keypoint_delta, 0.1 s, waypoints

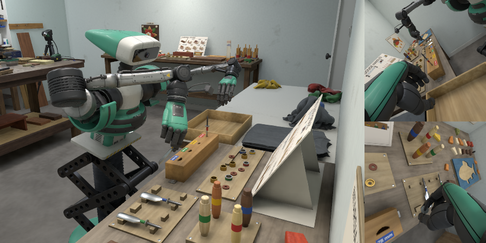R -26 382 898, -23 95 20, 13 23 -96, 0, tips 15 37 124, 16 56 125, 6 44 71, -10 40 63, -21 40 57. L 182 375 1399, -13 94 -32, 35 34 87, 34, tips 15 -22 125, 21 -71 125, 4 -71 126, -12 -72 122, -27 -74 109. Base. Camera 524, 0 32 95, 100 0 0

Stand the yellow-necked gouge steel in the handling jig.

R520487539485491515510500519t501503499i501497499m500500500r500500500l500500500 L500500500499498496502501504t500500500i500500500m500500500l500499500 B500500500
